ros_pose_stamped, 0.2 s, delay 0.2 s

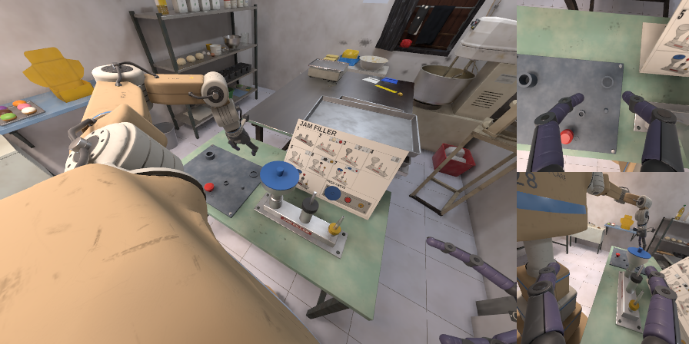R 348 -70 1096, -50 85 -14, 84 52 16, 126, tips 0 -74 146, 0 74 147. L 354 551 973, 36 19 -91, 47 -88 0, 58, tips 0 38 146, 0 -37 147. Base. Head 54 47. Camera 65 67 1438, 41 55 -73, 80 -59 0
right_pose: {position: {x: 0.3477, y: -0.0704, z: 1.0963}, orientation: {x: -0.318, y: -0.685, z: -0.371, w: 0.540}}
right_gripper: {position: 0.1261}
right_thumb: {thumb_x: 0.0000, thumb_y: -0.0744, thumb_z: 0.1461}
right_index: {index_x: 0.0000, index_y: 0.0736, index_z: 0.1467}
left_pose: {position: {x: 0.3542, y: 0.5514, z: 0.9733}, orientation: {x: -0.948, y: -0.239, z: -0.202, w: 0.049}}
left_gripper: {position: 0.0582}
left_thumb: {thumb_x: 0.0000, thumb_y: 0.0379, thumb_z: 0.1461}
left_index: {index_x: 0.0000, index_y: -0.0368, index_z: 0.1466}
base: {forward: 0.0000, left: 0.0000, turn_left: 0.000}
head: {pan: 0.934, tilt: 0.812}

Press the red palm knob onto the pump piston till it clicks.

right_pose: {position: {x: 0.3479, y: -0.0707, z: 1.0961}, orientation: {x: -0.318, y: -0.685, z: -0.372, w: 0.540}}
left_pose: {position: {x: 0.2489, y: 0.5872, z: 0.9487}, orientation: {x: -0.920, y: -0.349, z: -0.167, w: 0.062}}
left_gripper: {position: 0.0585}
left_index: {index_x: 0.0000, index_y: -0.0372, index_z: 0.1466}
